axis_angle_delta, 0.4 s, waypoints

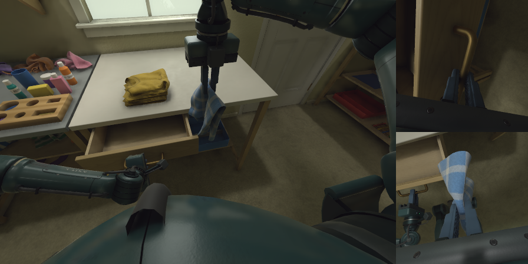R 448 -132 998, 0 0 -100, 0 -100 0, 12. L 432 109 716, 71 -1 -70, -70 0 -71, 12. Base. Head -14 49. Camera 106 -19 1226, 64 -16 -75, -24 -97 0

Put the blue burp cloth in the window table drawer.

right position: -0.1 0.1 0.0; rotation: -0.62 0.12 0.78 0.4; gripper: 0.6
left position: -2.4 0.1 0.1; rotation: 0.55 0.74 0.39 0.5; gripper: 0.0
base: 0.0 0.0 0.0
head: -0.1 0.0
